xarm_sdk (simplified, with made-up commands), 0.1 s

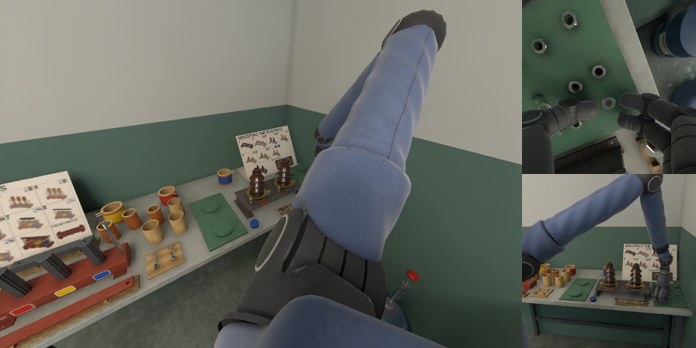R 104 -982 13, 1 0 -100, -42 91 0, 24, tips 0 -24 159, 15 23 160, -15 23 160. Base. Head -68 32. Camera 84 -93 641, 32 -78 -53, -93 -38 0
arm.set_servo_cartesian([104.4, -982.2, 12.8, 179.9, 0.4, -154.9])
arm.set_gripper_position(136)
arm.move_thumb(0.0, -24.3, 158.7)
arm.move_index(15.2, 22.6, 160.2)
arm.move_middle(-15.2, 22.5, 160.1)
base.move(0.0, 0.0, 0.0)
head.move(-67.7, 31.9)

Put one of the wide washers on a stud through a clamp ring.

arm.set_servo_cartesian([105.3, -982.0, 7.7, 180.3, 0.4, -154.8])
arm.set_gripper_position(131)
arm.move_thumb(0.0, -24.1, 158.7)
arm.move_index(15.2, 22.5, 160.2)
arm.move_middle(-15.2, 22.4, 160.2)
head.move(-67.6, 31.9)
